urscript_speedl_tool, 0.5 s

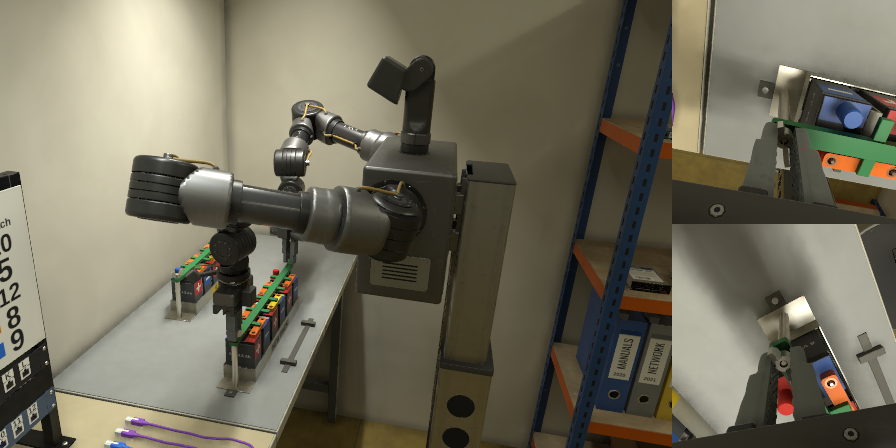R -106 607 1387, 0 100 0, 89 1 -45, 12. L -192 609 977, -1 100 0, 21 0 98, 12. Base. Camera 749, 2 33 94, 100 -5 0

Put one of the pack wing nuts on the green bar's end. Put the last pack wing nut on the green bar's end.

speedl(in_tool([0.000, 0.000, 0.000, 0.00, 0.00, 0.00]), a=5) # right
rq_move(157) # right
speedl(in_tool([0.000, 0.000, 0.000, 0.00, 0.00, 0.00]), a=5) # left
rq_move(157) # left
set_base([0.000, 0.000, 0.000])
